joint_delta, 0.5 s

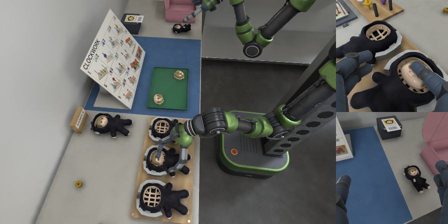R joints 18 13 139 38 -100 88, 571 -314 219, 77 -29 -57, -27 -96 13, 126, tips 0 -75 146, 12 74 147, -12 74 147. L joints 21 6 118 9 -66 98, 592 473 90, 43 71 -56, 79 -59 -15, 60, tips 0 39 145, 12 -38 147, -12 -38 147. Torso joints 489. Camera 544 691 775, 9 -53 -84, -99 -14 -1

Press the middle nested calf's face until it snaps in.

R499501499499500500500 L500489484501525496500t500500500i500500500m500500500
